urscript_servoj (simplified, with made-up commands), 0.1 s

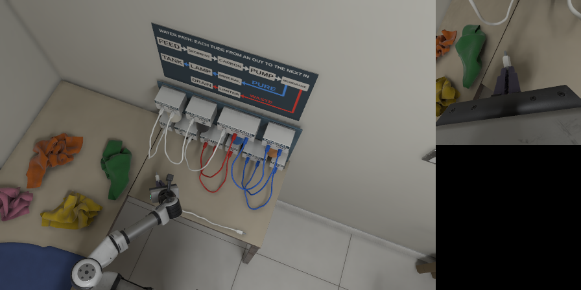R joints -90 108 100 130 133 71 -78, 688 277 88, 53 51 -68, 48 -84 -26, 4. Torso joints 547. Base. Camera 302 -85 1535, 39 10 -91, 24 -97 -1
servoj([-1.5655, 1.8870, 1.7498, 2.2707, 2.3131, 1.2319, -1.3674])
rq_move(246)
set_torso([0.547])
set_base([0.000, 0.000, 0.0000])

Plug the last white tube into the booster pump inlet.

servoj([-1.6132, 1.8846, 1.7281, 2.2670, 2.3262, 1.1257, -1.1906])
rq_move(255)
